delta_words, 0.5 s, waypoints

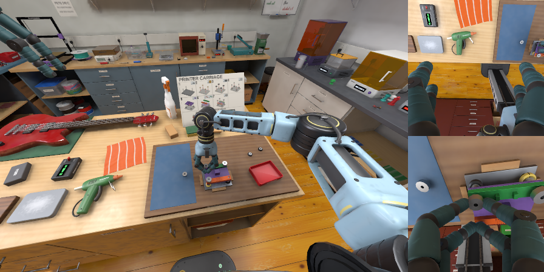R 10 496 304, 1 96 -29, 100 0 5, 15, tips 19 -15 130, 19 15 131, -19 6 127, -19 -6 127. L -372 98 282, 0 100 0, 98 0 17, 112, tips 19 66 131, 19 -66 131, -19 -66 131, -19 66 131. Base. Head -10 45. Camera 1449, 0 71 70, 100 0 0

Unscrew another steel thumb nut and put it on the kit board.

R right 14 away 12 ccw 75 close 14t500513495i500478490m500490495r500509496 L right 0
